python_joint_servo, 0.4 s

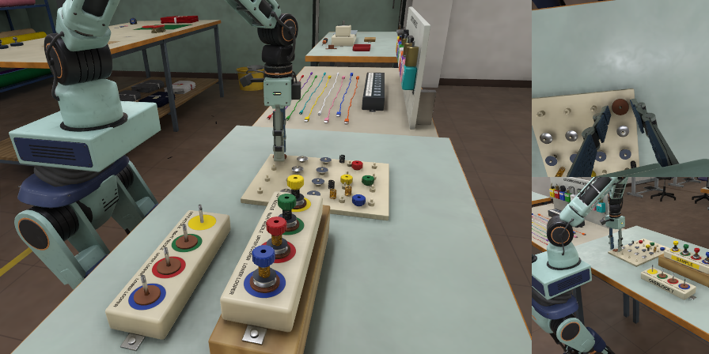R joints 28 45 60 115 -51 51 51, 444 138 904, 0 1 -100, -16 99 1, 46. Torso joints 369. Base. Camera 661 -720 1277, -26 85 -46, 96 27 -3
arm.servo_j([0.490, 0.786, 1.040, 2.011, -0.891, 0.892, 0.887])
arm.gripper.move(0.046)
torso.move(0.369)
base.move(0.000, 0.000, 0.000)

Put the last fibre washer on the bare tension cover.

arm.servo_j([0.484, 0.790, 1.030, 2.013, -0.900, 0.882, 0.893])
